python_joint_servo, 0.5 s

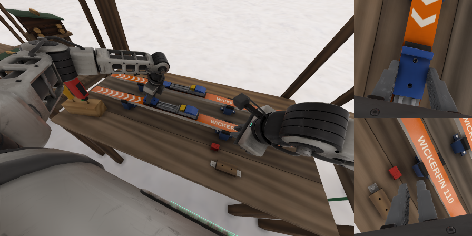R joints 65 39 -74 137 -130 91 11, 371 -69 192, 45 22 -87, 88 -25 39, 13. L joints 82 48 -98 91 -110 92 136, 475 328 109, -1 36 -93, 100 3 0, 41. Torso joints 472. Base. Head 23 52. Camera 110 29 518, 57 24 -78, 39 -92 0
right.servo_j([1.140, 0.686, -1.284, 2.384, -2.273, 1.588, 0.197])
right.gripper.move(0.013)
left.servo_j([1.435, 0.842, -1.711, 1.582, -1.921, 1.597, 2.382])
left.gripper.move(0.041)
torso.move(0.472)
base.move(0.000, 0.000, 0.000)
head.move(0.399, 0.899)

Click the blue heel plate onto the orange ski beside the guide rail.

right.servo_j([1.141, 0.683, -1.284, 2.376, -2.271, 1.585, 0.193])
left.servo_j([1.390, 0.815, -1.722, 1.531, -1.948, 1.547, 2.379])
left.gripper.move(0.028)
